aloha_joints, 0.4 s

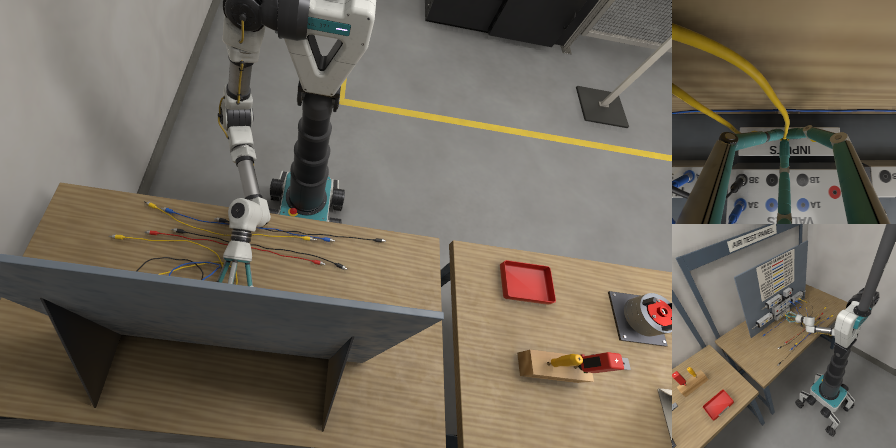R joints 1 11 -24 86 -47 -25 3, 676 -164 845, 94 1 -34, 16 87 47, 5, tips 0 -6 199, 7 5 197, -9 6 198. Torso joints 457. Base. Camera 911 23 1964, -45 7 -89, -10 99 13
[0.024, 0.194, -0.418, 1.502, -0.817, -0.438, 0.047, 0.03, 0.000, -0.006, 0.199, 0.007, 0.005, 0.197, -0.009, 0.006, 0.198, 0.457, 0.000, 0.000, 0.000]

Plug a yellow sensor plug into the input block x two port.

[0.042, 0.201, -0.429, 1.500, -0.793, -0.451, 0.037, 0.03, 0.000, 0.007, 0.194, -0.010, -0.006, 0.189, 0.007, -0.004, 0.190, 0.457, 0.000, 0.000, 0.000]
